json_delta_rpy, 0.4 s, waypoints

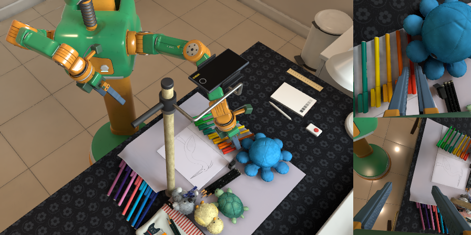R 306 95 958, -16 38 -91, 57 79 23, 80. L 361 514 774, -3 35 -94, 89 44 14, 13. Camera 1017 323 1810, -60 -2 -80, -2 100 0

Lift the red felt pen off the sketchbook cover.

{"right": {"position": {"x": -0.2, "y": 0.0, "z": 0.0}}, "left": {"position": {"x": -0.2, "y": 5.2, "z": -17.1}}}
